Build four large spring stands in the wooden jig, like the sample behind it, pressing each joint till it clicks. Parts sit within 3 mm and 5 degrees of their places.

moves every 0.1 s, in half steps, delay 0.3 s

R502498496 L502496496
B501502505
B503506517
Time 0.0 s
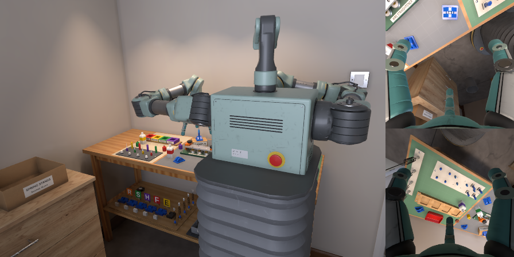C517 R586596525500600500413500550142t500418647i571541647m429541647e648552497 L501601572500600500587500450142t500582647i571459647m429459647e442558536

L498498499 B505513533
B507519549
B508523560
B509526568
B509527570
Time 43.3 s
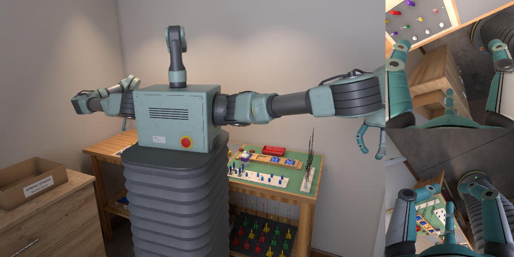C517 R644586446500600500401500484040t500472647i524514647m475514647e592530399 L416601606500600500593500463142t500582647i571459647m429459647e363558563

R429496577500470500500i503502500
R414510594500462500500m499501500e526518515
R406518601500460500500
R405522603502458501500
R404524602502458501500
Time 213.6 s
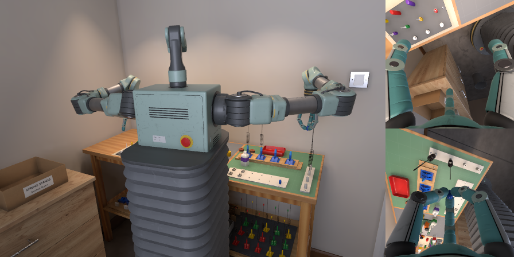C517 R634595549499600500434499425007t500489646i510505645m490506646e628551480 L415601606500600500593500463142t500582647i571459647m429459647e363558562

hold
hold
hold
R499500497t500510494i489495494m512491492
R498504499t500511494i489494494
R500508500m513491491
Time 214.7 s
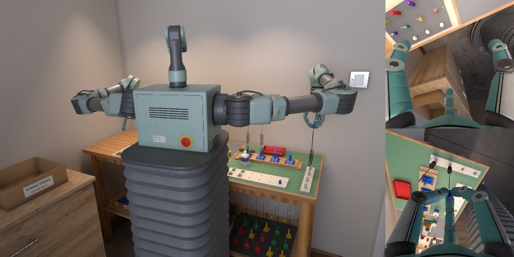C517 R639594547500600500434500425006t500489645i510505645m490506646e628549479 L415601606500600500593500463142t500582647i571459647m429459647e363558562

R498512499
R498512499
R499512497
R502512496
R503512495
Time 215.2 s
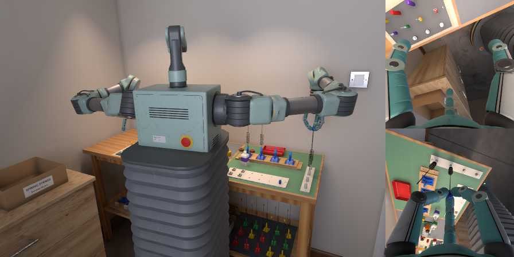C517 R639597548500600501434501425006t500489645i510505645m490506646e628551478 L415601606500600500593500463142t500582647i571459647m429459647e363558562

R503512493
R503512495
R503512495
R502514496t500511494i487493493m513490491
R502518496t500513493i485492491m515489490
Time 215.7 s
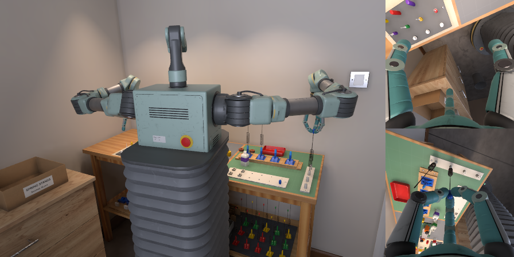C517 R640600547500600501434501425006t500489645i510505645m490506646e629552478 L415601606500600500593500463142t500582647i571459647m429459647e363558562

R504520497t500515492i483491490m516488489
R501498498500500500500t500515491i483491489m517487487
hold
hold
hold
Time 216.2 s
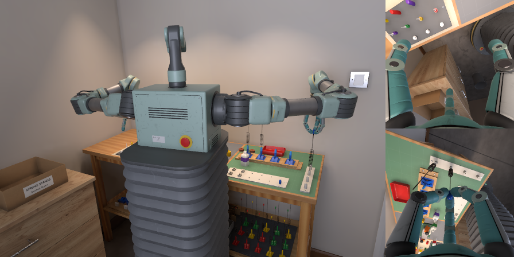C517 R640601547500600501434501425005t500489645i510505645m491506645e629553477 L415601606500600500593500463142t500582647i571459647m429459647e363558562

hold
hold
R497486496498500499500
R499470497t500510495i490495495m511491493
R498452499t500509495i491495495m510492493
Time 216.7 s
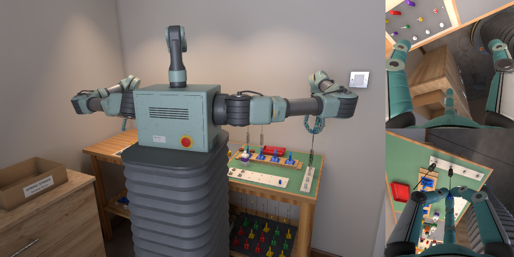C517 R640600547500600501434501425006t500489645i510505645m491505645e629553477 L415601606500600500593500463142t500582647i571459647m429459647e363558562

R497440501m510492494
R488434512t500509495i491495495
R477432529m510492494
R454438558
R437446585i492496496m510492494
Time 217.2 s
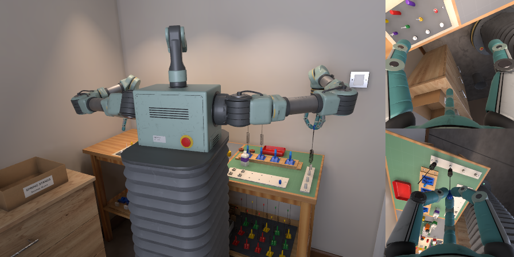C517 R640594547500600500434501425006t500489645i510505645m490505645e628550478 L415601606500600500593500463142t500582647i571459647m429459647e363558562

R423454603
R417458611
R414460614
R414462614
R415468610
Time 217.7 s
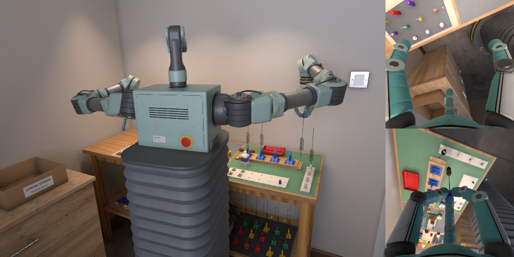C517 R631583559500600500434501425007t500489645i510505645m490506646e626543491 L415601606500600500593500463142t500582647i571459647m429459647e363558562

R421476604
R438496581
R458512555
R480518528
hold
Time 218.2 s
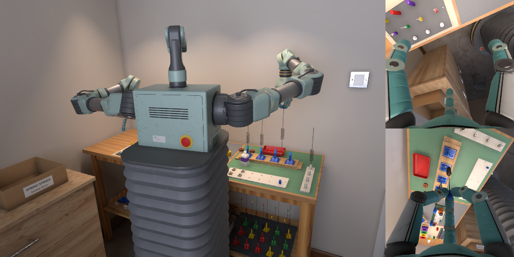C517 R613576585500600500434500425007t500489645i510505646m490506646e615537514 L415601606500600500593500463142t500582647i571459647m429459647e363558562

hold
hold
R500498496
hold
R498500495
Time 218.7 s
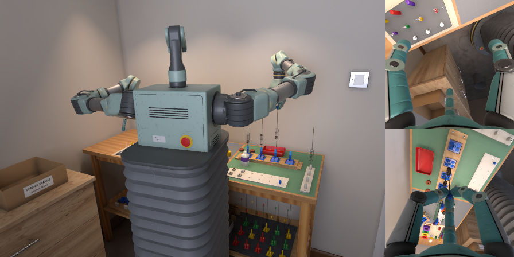C517 R609579590501600500434500425007t500489645i510506646m490506646e611538522 L415601606500600500593500463142t500582647i571459647m429459647e363558562

R497504492
R495508491
R494508490
R495510491t500508496i492494496m510493494
R496510494
R500512496
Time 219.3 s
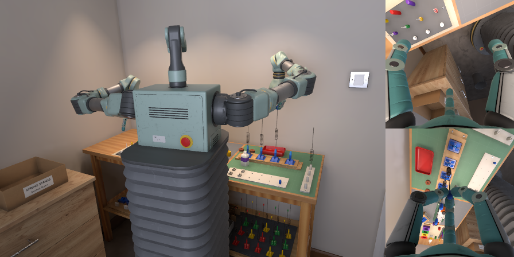C517 R609579590501600500434501425007t500489645i510506646m490506646e611539521 L415601606500600500593500463142t500582647i571459647m429459647e363558562

R499512497
R502514496
R500514496
R502514496
R499512497
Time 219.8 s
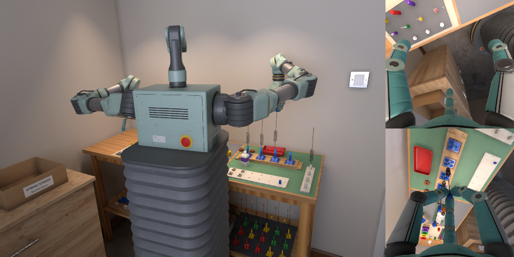C517 R608582589501600500434501425007t500489645i510505646m490506646e612541520 L415601606500600500593500463142t500582647i571459647m429459647e363558562

R501512498
R501512498
R504514500
R504512500
R506512501
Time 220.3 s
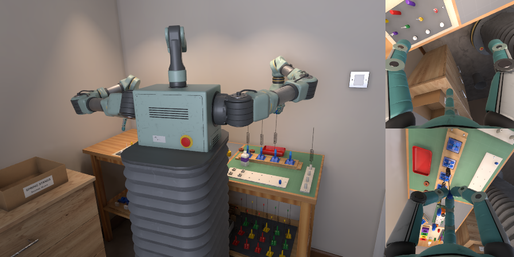C517 R608585589501600500434501425007t500489645i510505646m490506646e613543520 L415601606500600500593500463142t500582647i571459647m429459647e363558562

R506512501
R506512501
R504512500
R503512499
R504512497
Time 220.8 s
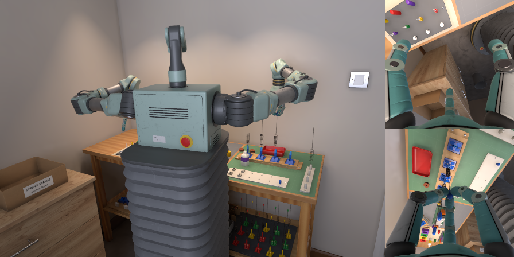C517 R609588590501600500434501425007t500489645i510505646m490506646e613545521 L415601606500600500593500463142t500582647i571459647m429459647e363558562

R504512497
R504512497
R504512497
R502510496
Ri491495495
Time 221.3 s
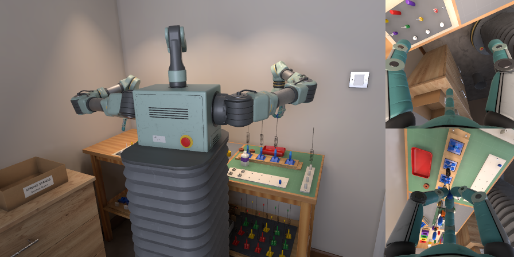C517 R609591590501600500434500425007t500489645i510505646m490506646e613547521 L415601606500600500593500463142t500582647i571459647m429459647e363558562

hold
hold
hold
hold
R501488498
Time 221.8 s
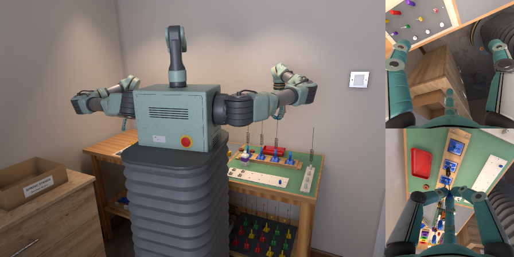C517 R610593590501600500434501425007t500489645i510505646m490506646e613548520 L415601606500600500593500463142t500582647i571459647m429459647e363558562

R501476498
R501466498
R500462496
R500460496
R500462496
R499460497
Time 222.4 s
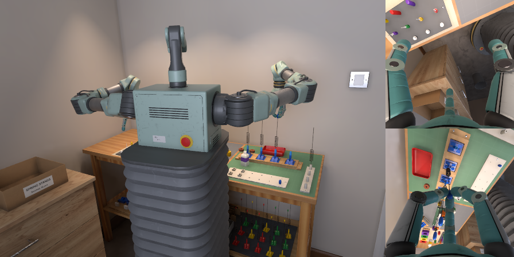C517 R610590590500600500434501425007t500489645i510505646m490506646e613546521 L415601606500600500593500463142t500582647i571459647m429459647e363558562

R501462498
R501462498
R500464496
R500474496
hold
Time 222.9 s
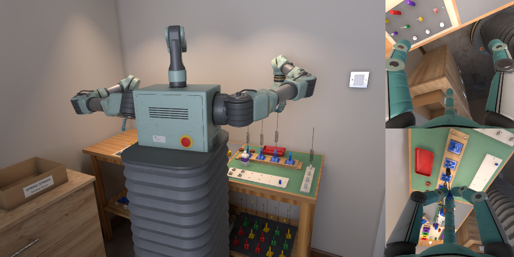C517 R610583590501600500434501425007t500489645i510505646m490506646e612541521 L415601606500600500593500463142t500582647i571459647m429459647e363558562

hold
R501496498
hold
hold
hold
R500498496
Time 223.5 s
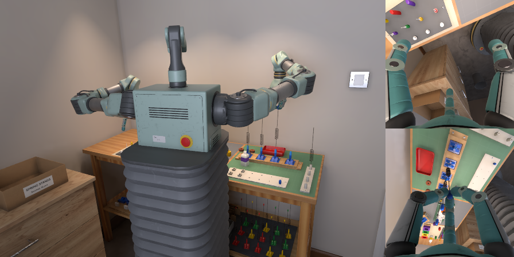C517 R610579590501600500434501425007t500489645i510505646m490506646e611538521 L415601606500600500593500463142t500582647i571459647m429459647e363558562

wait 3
R500498496
R500502491
R497504488
R496506485
R496506485
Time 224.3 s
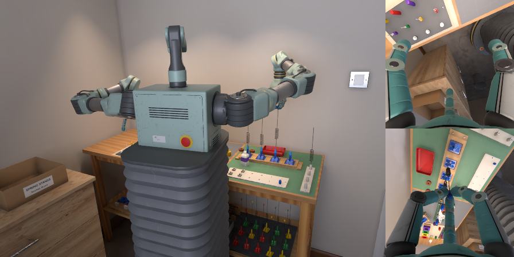C517 R610579590501600500434501425007t500489645i510505646m490506646e611538521 L415601606500600500593500463142t500582647i571459647m429459647e363558562

R496506485
R498510490
R499512493
R500514496
R500512496
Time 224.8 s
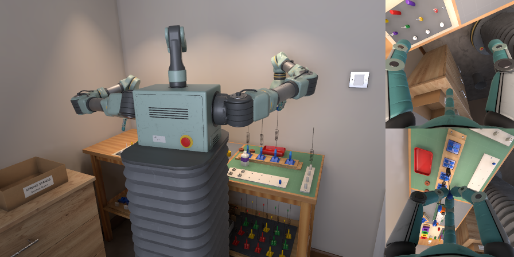C517 R609580588501600500434501425007t500489645i510505646m490506646e613539519 L415601606500600500593500463142t500582647i571459647m429459647e363558562

R499512497
R501512498
R501514498
R502514496
R501512498
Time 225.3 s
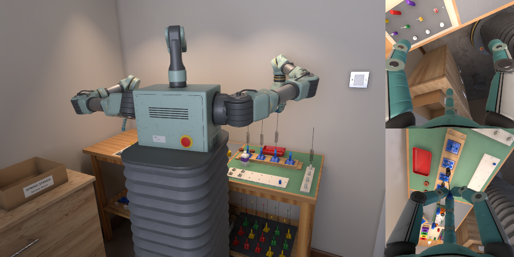C517 R609583588501600500434501425007t500489645i510505646m490506646e613541519 L415601606500600500593500463142t500582647i571459647m429459647e363558562

R500512500
R501510503
R502510505i491495494m509493494
R502510505
R502510505
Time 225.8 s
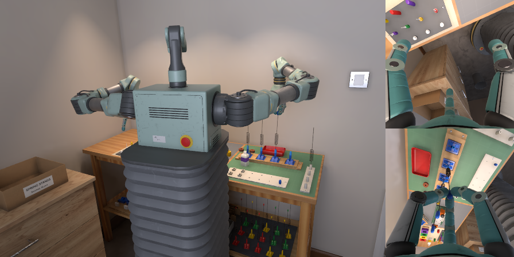C517 R609586588501600500434501425007t500489645i510505646m490506646e614543519 L415601606500600500593500463142t500582647i571459647m429459647e363558562

R502512505
R503512504
R502512501
R503514499t500509496i490494495m510493494
R504518497t500510495i489493494m512492493
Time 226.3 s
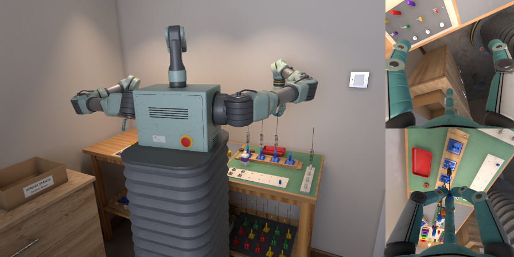C517 R609589589501600500434500425007t500489645i510505645m490506646e613545520 L415601606500600500593500463142t500582647i571459647m429459647e363558562

R502498496t500511494i487492492m513491492
Rt500512494m514490491
hold
hold
hold
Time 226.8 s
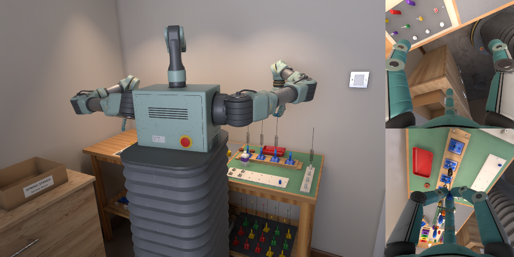C517 R609590590501600501434501425006t500489645i510505645m490505645e613545521 L415601606500600500593500463142t500582647i571459647m429459647e363558562

hold
Rt500515491i483490489m517488488
R502506496t500518489i480488485m521486485
R502510496t500519489i479488485m522486484
R502514496t500516490i481489487m519487486
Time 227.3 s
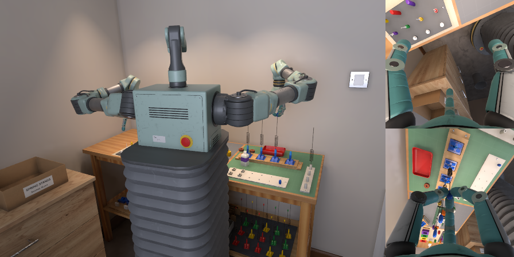C517 R609589590501600500434501425006t500489645i510505645m490505645e612545521 L415601606500600500593500463142t500582647i571459647m429459647e363558562

R503518495t500518489i479488485m522486484
R504522495
R506526496
R506528496
R504532495i478488485m523487484
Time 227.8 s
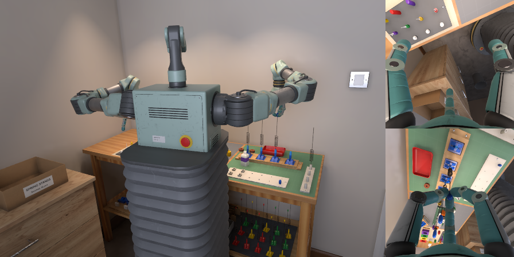C517 R609590590501600501434501425005t500490645i509505645m490505645e613545520 L415601606500600500593500463142t500582647i571459647m429459647e363558562

R501500498
R501492498
R500476500502500501500
R498486495t500513492i483491487m518490487
hold
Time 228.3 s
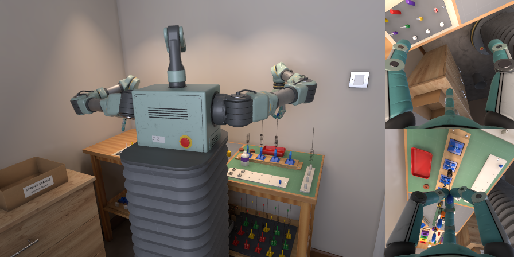C517 R610593590501600500434501425001t500492644i507504644m492504644e613547520 L415601606500600500593500463142t500582647i571459647m429459647e363558562

hold
Rt500507496i489495493m511494493
hold
hold
hold
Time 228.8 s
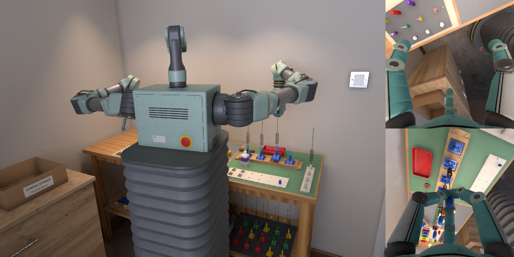C517 R610590590500600501434501425000t500494643i506502643m494503643e613546520 L415601606500600500593500463142t500582647i571459647m429459647e362558562

hold
hold
hold
hold
hold
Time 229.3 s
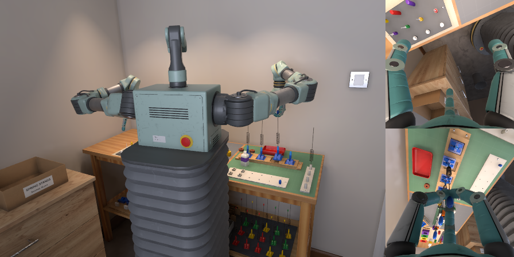C517 R610591590500600501434501425000t500493643i506502643m494503643e613546520 L415601606500600500593500463142t500582647i571459647m429459647e363558562

hold
hold
hold
hold
hold
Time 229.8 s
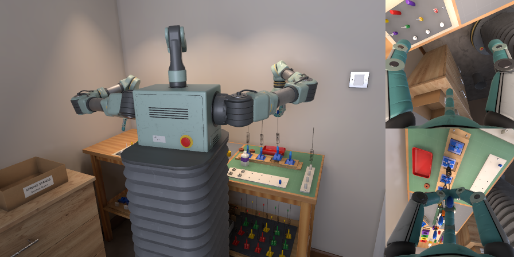C517 R610591590500600501434501425000t500493643i506502643m494503643e613546520 L415601606500600500593500463142t500582647i571459647m429459647e363558562

hold
hold
hold
hold
hold
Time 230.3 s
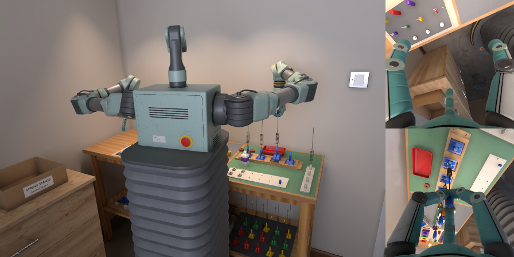C517 R610591590500600501434501425000t500493643i506502643m494503643e613546520 L415601606500600500593500463142t500582647i571459647m429459647e363558562

hold
hold
hold
hold
hold
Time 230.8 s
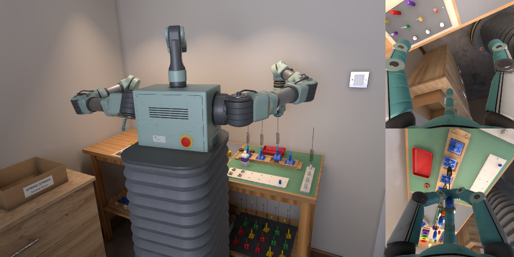C517 R610591590500600501434501425000t500493643i506502643m494503643e613546520 L415601606500600500593500463142t500582647i571459647m429459647e363558562

hold
Rt500508496m511493492
hold
hold
hold
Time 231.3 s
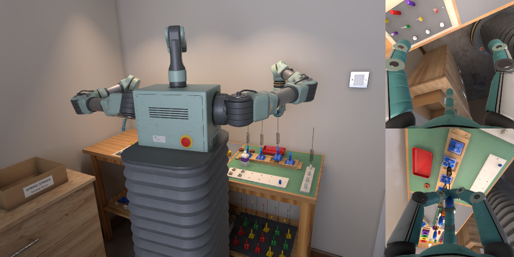C517 R610591590500600501434501425000t500493643i506502643m494503643e613546520 L415601606500600500593500463142t500582647i571459647m429459647e363558562

hold
hold
hold
hold
hold
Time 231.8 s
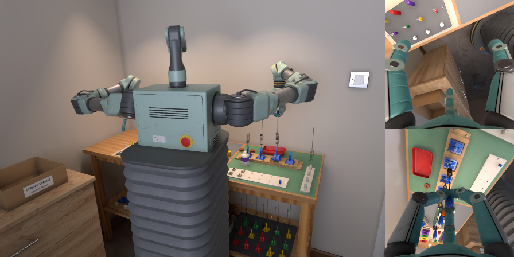C517 R610591590500600501434501425000t500493644i506502643m494502643e613546520 L415601606500600500593500463142t500582647i571459647m429459647e363558562

hold
hold
hold
hold
hold
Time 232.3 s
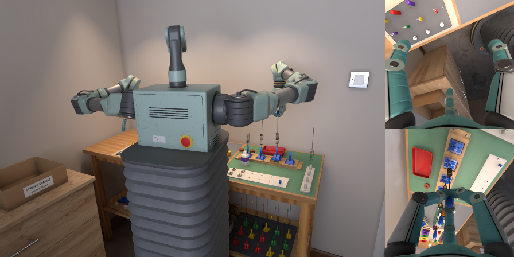C517 R610591590500600501434501425000t500493644i506502643m494502643e613546520 L415601606500600500593500463142t500582647i571459647m429459647e363558562

hold
hold
hold
hold
hold
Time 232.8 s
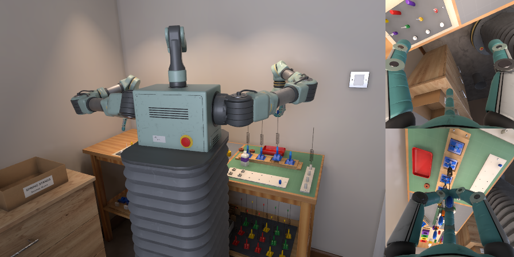C517 R610591590500600501434501425000t500493644i506502643m494502643e613546520 L415601606500600500593500463142t500582647i571459647m429459647e363558562

R498496495i491495494m510494493
Rt500504498i496498497m505497497
R500494496t500499500i501500500m499500500
Rt500498500i501501500m499501500
R501494498t500497500i502501500m498501500
